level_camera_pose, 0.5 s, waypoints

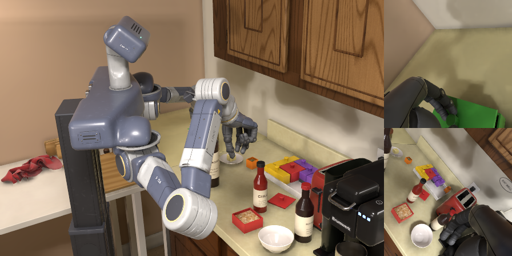R 97 555 1132, 0 100 0, 65 0 76, 22, tips 15 29 124, 24 65 125, 6 66 125, -10 40 66, -21 39 59. L 7 886 2112, 1 100 0, 3 0 -100, 12, tips 14 -32 124, 24 -59 126, 6 -59 125, -10 -43 56, -22 -42 51. Base. Camera 971, -2 39 92, 100 5 0
R524639533500600500565500576022t500500500i500500500m500500500r500500500l500500500 L502722778501600500503500400012t500500500i500500500m500500500r500500500l500500500 B500500500

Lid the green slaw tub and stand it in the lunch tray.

Ri500499500 L502726778501600500503500400000t502489497i499508497m500504498
